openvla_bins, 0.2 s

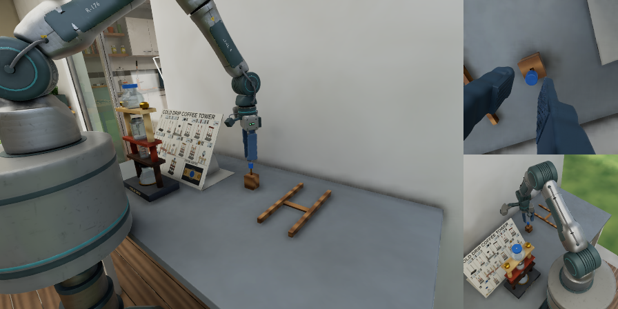R 65 -1 861, 7 94 33, -16 -32 93, 33. Base. Camera 423, -7 -94 -34

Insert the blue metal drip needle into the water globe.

130 141 132 128 128 128 95 128 128 128
